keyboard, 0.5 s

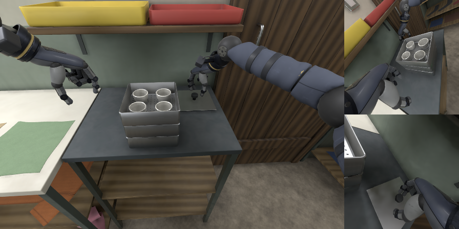R 108 343 573, 0 100 -1, -55 0 83, 43, tips 15 17 124, 24 75 125, 6 75 125, -10 40 66, -21 39 59. L -249 229 361, 0 100 0, -66 0 -75, 38, tips 15 -11 124, 15 -83 126, 6 -44 74, -10 -40 66, -21 -39 59. Base. Head 0 40. Camera 422, 0 64 77, 100 0 0

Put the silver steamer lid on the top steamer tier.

R> a1 f18 w27 x1
